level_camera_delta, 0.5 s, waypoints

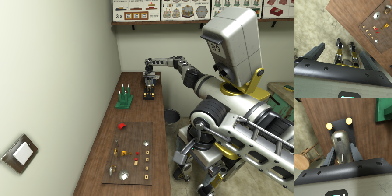R 3 694 1127, -1 99 -17, -100 0 6, 44. L 129 430 221, 0 100 0, -47 0 88, 110. Base. Camera 809, -2 61 80, 100 3 0

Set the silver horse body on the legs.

R500514502500501500494 L500500500 B500500501
